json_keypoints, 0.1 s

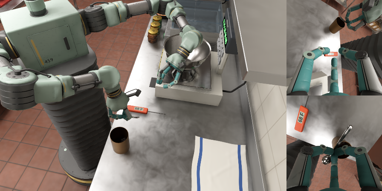R 419 135 174, 14 11 -98, 67 -74 2, 2, tips 0 -10 132, 7 5 131, -7 4 131. L 385 363 233, 11 -75 -65, -14 -66 74, 28, tips 0 22 147, 19 -11 147, -19 -11 146. Camera 896 -75 912, -55 36 -76, 55 84 0
{"right": {"points": [401.4, 121.3, 291.5, 411.2, 142.7, 173.3, 426.2, 126.3, 173.7], "thumb": [0.0, -10.4, 131.9], "index": [7.0, 5.2, 131.4], "middle": [-7.0, 4.4, 131.3]}, "left": {"points": [372.2, 453.3, 311.2, 381.9, 347.3, 250.8, 388.6, 378.7, 215.7], "thumb": [0.0, 21.8, 146.5], "index": [18.9, -10.7, 146.9], "middle": [-19.0, -10.9, 146.5]}}

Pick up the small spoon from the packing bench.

{"right": {"points": [401.3, 94.6, 296.3, 407.8, 124.7, 179.9, 427.2, 120.0, 181.5], "thumb": [0.0, -7.4, 130.0], "index": [4.4, 2.3, 128.9], "middle": [-5.0, 2.4, 129.6]}, "left": {"points": [370.7, 421.0, 307.2, 378.6, 314.3, 247.9, 386.4, 345.3, 212.4], "thumb": [0.0, 21.7, 146.4], "index": [19.3, -10.8, 147.0], "middle": [-18.9, -10.9, 147.0]}}
